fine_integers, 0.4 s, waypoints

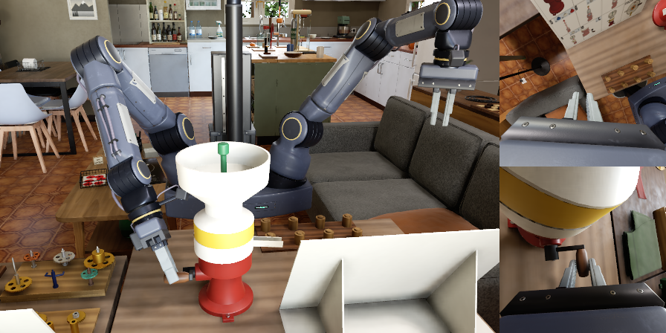R 564 -184 104, 47 37 -80, 87 -3 49, 24. L 442 419 382, 0 0 -100, -50 -86 0, 14. Base. Camera 1280 -121 614, -93 12 -36, 13 99 0
56364,-18423,10366,19682,21255,9522,2351,44179,41857,38239,-30308,8175,79,1392,0,0,0

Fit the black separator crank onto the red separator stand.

56860,-18487,7366,20908,22020,8457,2161,44174,41973,38160,-30275,8312,46,1392,61,20,1
